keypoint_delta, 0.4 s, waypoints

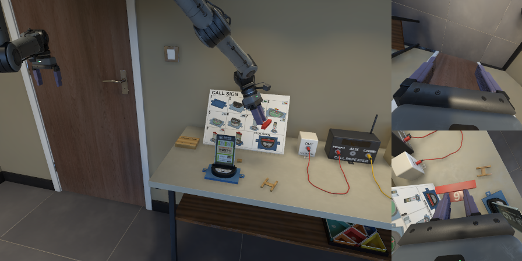R 296 439 1038, 41 87 -26, -53 -1 -85, 33. L -709 325 1210, 0 100 0, -99 0 16, 94. Base. Camera 1416, 0 43 90, 100 -1 0

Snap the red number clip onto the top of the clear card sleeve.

R494453459429528517424529553 L500500500500499501500500499 B500500500
